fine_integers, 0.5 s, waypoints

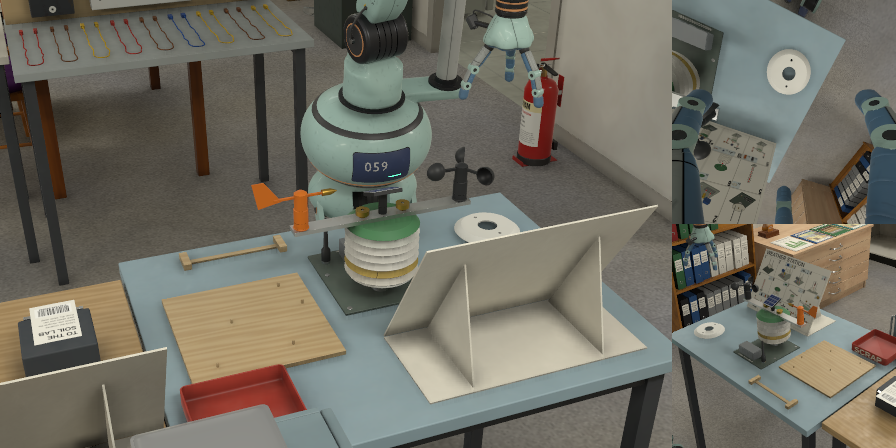R 444 130 334, 0 0 -100, 0 100 0, 142, tips 0 -82 147, 71 41 147, -71 41 147. Base. Camera 2004 -563 979, -85 19 -49, 22 97 0
44412,13018,33354,-1,31410,-21,14210,0,-8182,14668,7074,4077,14674,-7074,4076,14673,0,0,0

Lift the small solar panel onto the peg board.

44436,12917,33358,-1,31414,0,14210,0,-8180,14669,7070,4075,14675,-7070,4074,14675,3204,-6771,259
